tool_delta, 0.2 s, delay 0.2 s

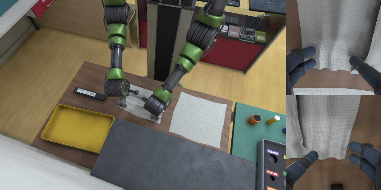R -118 842 435, -1 100 -2, -24 -2 -97, 51, tips 0 -34 146, 12 33 147, -12 33 147. L 60 877 378, 1 100 2, 34 -2 94, 55, tips 0 36 146, 12 -37 147, -12 -36 147. Base. Camera 902, -2 88 48, 100 2 0

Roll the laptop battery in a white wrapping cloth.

R506486492489503461505t500497500i500502500m500503500 L488507463509500500504t500504500i500500500m500499500 B500500500
